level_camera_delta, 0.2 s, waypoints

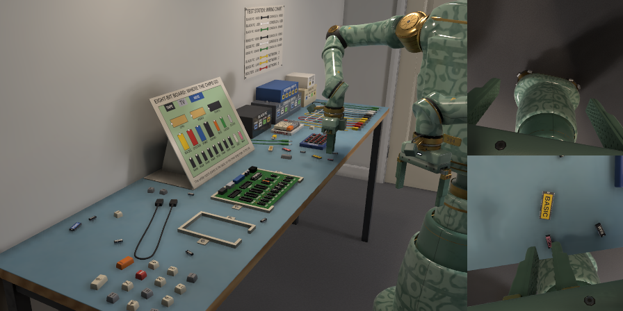R 339 526 1511, 0 100 0, 43 0 90, 18. L 466 479 1049, -1 100 0, -50 0 86, 110. Base. Camera 574, 0 34 94, 100 0 0

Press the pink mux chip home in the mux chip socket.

R504516505500500500500 L500500500500500500500 B500500500
